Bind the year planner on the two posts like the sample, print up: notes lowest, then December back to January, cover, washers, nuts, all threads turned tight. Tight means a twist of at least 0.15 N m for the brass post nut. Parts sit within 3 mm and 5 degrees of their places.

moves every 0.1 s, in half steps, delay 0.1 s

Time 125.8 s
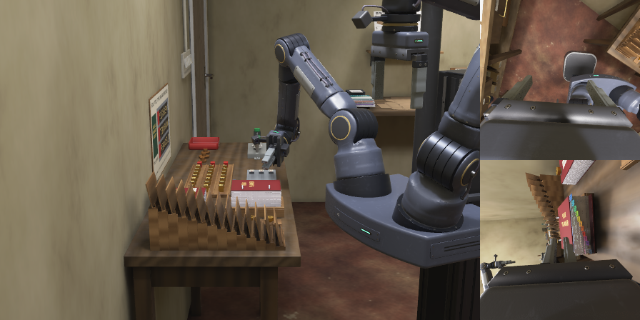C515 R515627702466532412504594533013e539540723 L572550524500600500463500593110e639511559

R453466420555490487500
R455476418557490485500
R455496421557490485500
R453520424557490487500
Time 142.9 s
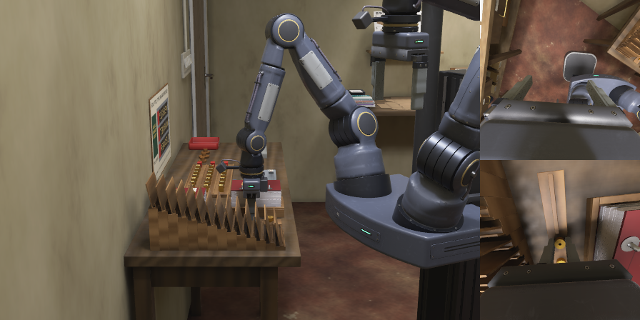C515 R505655654500600500502500600021e529523666 L572550524500600500463500593110e639511559

R502458500500440502500
R502458500500412500500
R500460502500398500500
R498460502500390500500
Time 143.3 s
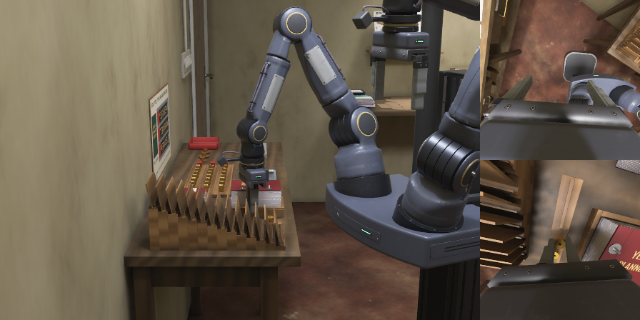C515 R506647654500600500462500592021e535519673 L572550524500600500463500593110e639511559

R499464508500390500500
R497466514500386500500
R496470520500388500500
R494470527500388500500
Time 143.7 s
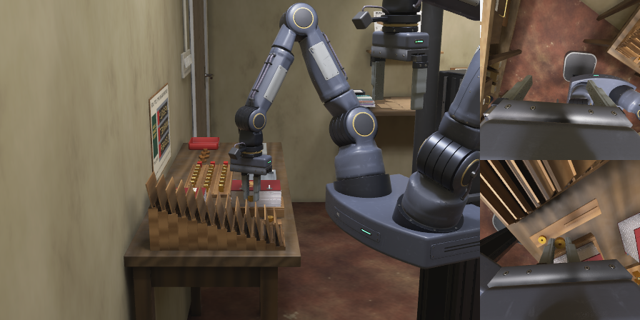C515 R505640655500600500406500534021e541517684 L572550524500600500463500593110e639511559

R493470531500386502500
R491470531500386502500
R490472529500388500500
R491472531500386500500
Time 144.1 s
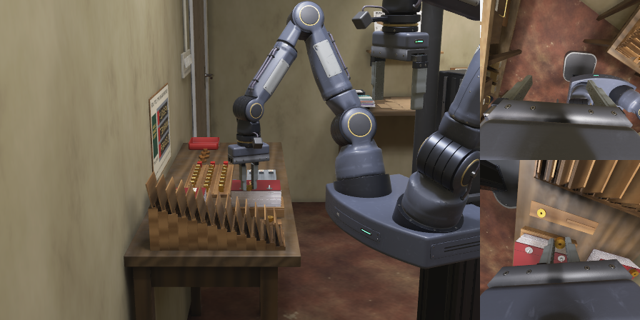C515 R503633661500600500411500454021e546517691 L572550524500600500463500593110e639511559

R491474531500394500500
R491476533500406500500
R489484537500432500500
R489494539500464502500
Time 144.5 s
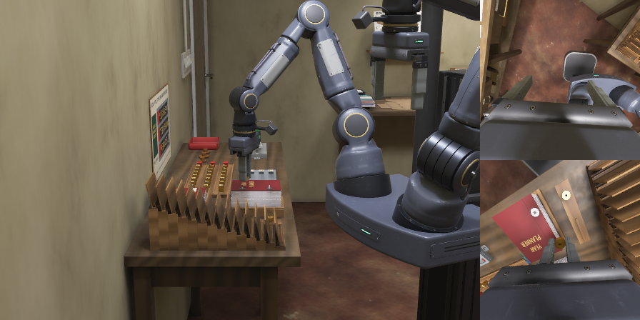C515 R501628668500600500469500405021e551516695 L572550524500600500463500593110e639511559

R492500527500486502500
hold
R502498500
R502498500500500500500
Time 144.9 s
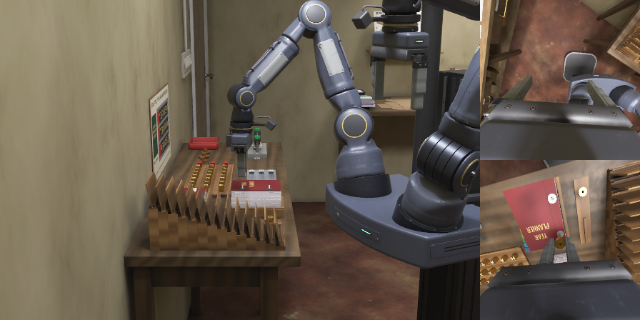C515 R499627673500600500485500401021e552516696 L572550524500600500463500593110e639511559

R502498500
R502502500
R502514498
R502526498
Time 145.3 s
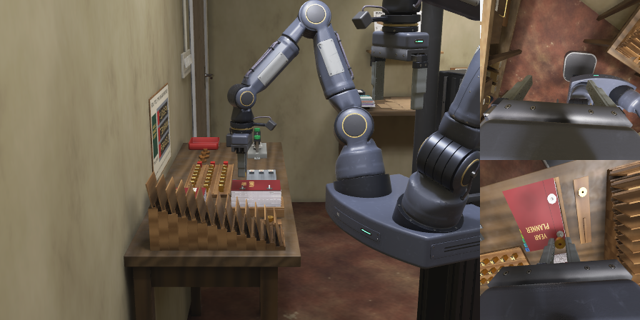C515 R499628673500600500485500401021e552516696 L572550524500600500463500593110e639511559

R502528500
R500520502
R502514502
R502508500
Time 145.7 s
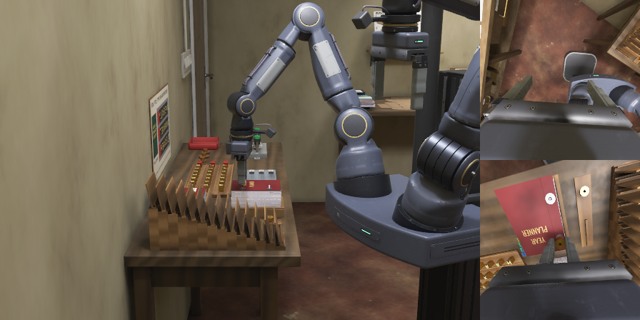C515 R499633673500600500485500401021e548518696 L572550524500600500463500593110e639511559

R502506500
R502506500
R502508502
R500506502
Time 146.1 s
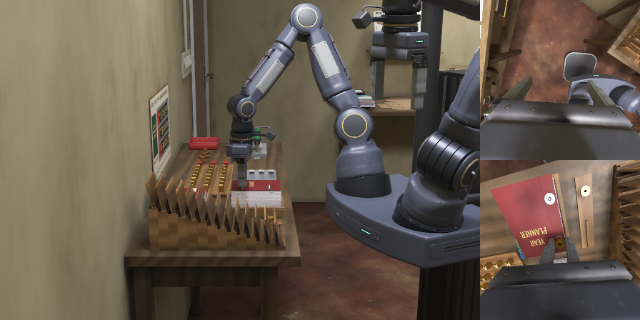C515 R499635673500600500485500401021e546518696 L572550524500600500463500593110e639511559

R500504500
hold
hold
R502500500500548500500
R502500500500598500500
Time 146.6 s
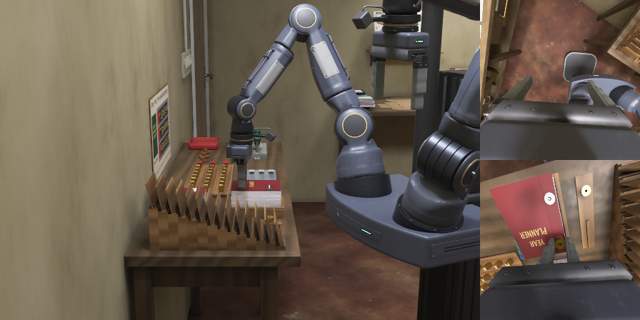C515 R499636673500600500485500401021e545519696 L572550524500600500463500593110e639511559

R502500502500618500500
R502500502500620500500
R502500502500622500500
R502500502500620500500
